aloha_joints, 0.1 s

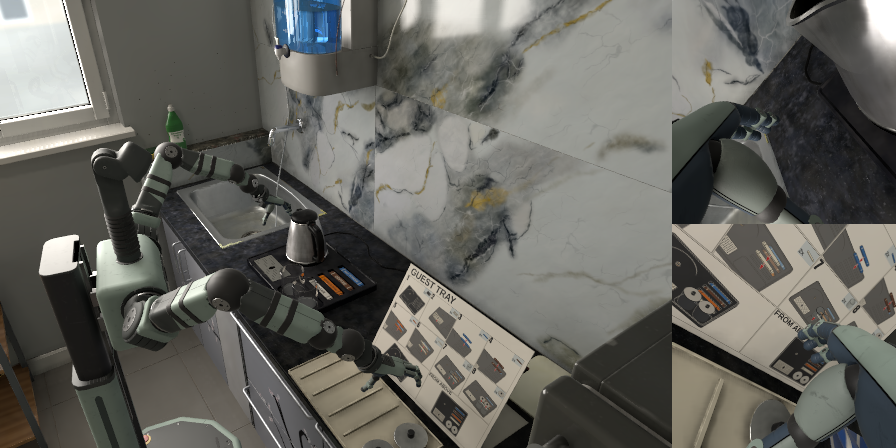R joints 139 31 -17 78 -8 -17 -23, 597 -483 930, 6 0 -100, 99 -15 6, 81, tips 11 -29 91, 18 108 92, 4 107 93, -12 101 93. L joints 149 39 8 96 30 -6 -27, 561 407 941, 0 0 -100, -96 -28 0, 81, tips 12 19 99, 17 -97 101, 3 -98 100, -11 -99 97. Torso joints 648. Base. Camera 162 -1299 1928, 30 81 -50, 93 -36 -3
[2.607, 0.679, 0.137, 1.680, 0.526, -0.102, -0.467, 1.00, 0.012, 0.019, 0.099, 0.017, -0.097, 0.101, 0.003, -0.098, 0.100, -0.011, -0.099, 0.097, 2.424, 0.547, -0.290, 1.353, -0.143, -0.298, -0.409, 1.00, 0.011, -0.029, 0.091, 0.018, 0.108, 0.092, 0.004, 0.107, 0.093, -0.012, 0.101, 0.093, 0.648, 0.000, 0.000, 0.000]

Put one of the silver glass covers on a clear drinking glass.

[2.607, 0.679, 0.137, 1.681, 0.526, -0.101, -0.467, 0.99, 0.013, 0.019, 0.099, 0.017, -0.100, 0.098, 0.003, -0.098, 0.100, -0.011, -0.099, 0.097, 2.424, 0.547, -0.290, 1.354, -0.143, -0.297, -0.409, 1.00, 0.012, -0.030, 0.090, 0.018, 0.109, 0.091, 0.003, 0.109, 0.092, -0.011, 0.109, 0.089, 0.648, 0.000, 0.000, 0.000]
